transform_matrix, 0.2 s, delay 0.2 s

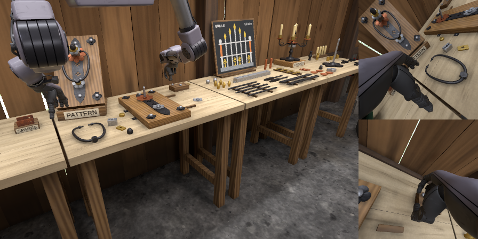R 458 -454 915, 6 0 -100, 97 -25 6, 15, tips 15 26 108, 23 67 110, 5 44 74, -11 40 66, -27 38 59. L 160 220 974, 0 0 -100, -88 48 0, 96, tips 15 12 123, 26 -105 124, 5 -106 125, -16 -106 122, -40 -102 103. Base. Camera -822 250 1323, 77 -47 -43, -53 -85 -3
right matrix: 0.247 0.967 0.060 0.458 0.969 -0.248 0.004 -0.454 0.019 0.057 -0.998 0.915; gripper: 0.015; thumb: 0.015 0.026 0.108; index: 0.023 0.067 0.110; middle: 0.005 0.044 0.074; ring: -0.011 0.040 0.066; little: -0.027 0.038 0.059
left matrix: -0.479 -0.878 0.002 0.160 -0.878 0.479 0.000 0.220 -0.001 -0.002 -1.000 0.974; gripper: 0.096; thumb: 0.015 0.012 0.123; index: 0.026 -0.105 0.124; middle: 0.005 -0.106 0.125; ring: -0.016 -0.106 0.122; little: -0.040 -0.102 0.103
base: 0.000 0.000 0.000

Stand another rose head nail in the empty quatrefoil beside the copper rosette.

right matrix: 0.249 0.967 0.061 0.514 0.968 -0.249 0.001 -0.512 0.016 0.059 -0.998 0.913; thumb: 0.015 0.025 0.108; index: 0.022 0.067 0.110
left matrix: -0.480 -0.878 0.001 0.160 -0.878 0.480 0.000 0.220 -0.001 -0.001 -1.000 0.974
